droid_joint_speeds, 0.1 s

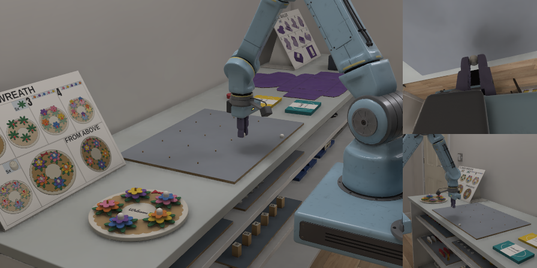R joints 22 29 13 125 -22 31 -2, 455 -87 75, 0 0 -100, -8 -100 0, 12. Torso joints 492. Base. Camera -142 1138 563, 48 -81 -34, -86 -51 -3

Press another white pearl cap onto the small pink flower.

[-0.58, 0.05, -0.02, -0.11, 0.00, 0.07, 0.41, 1.00, 0.000, 0.000, 0.000, 0.00]
